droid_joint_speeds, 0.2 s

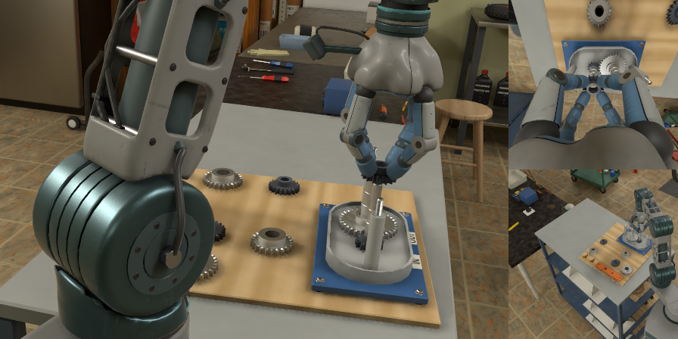R joints 23 16 11 90 0 78 7, 504 -302 156, 0 0 -100, 69 -73 0, 25, tips 0 -22 155, 23 0 155, 0 21 156, -21 0 156. Torso joints 580. Base. Camera -221 -210 436, 92 8 -39, 11 -99 5

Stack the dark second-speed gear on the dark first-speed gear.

[-0.01, 0.01, 0.02, 0.11, 0.00, -0.13, 0.00, 0.94, 0.000, 0.005, -0.005, -0.008, 0.000, -0.010, 0.000, -0.010, -0.010, 0.010, 0.000, -0.010, 0.000, 0.000, 0.000, 0.00]
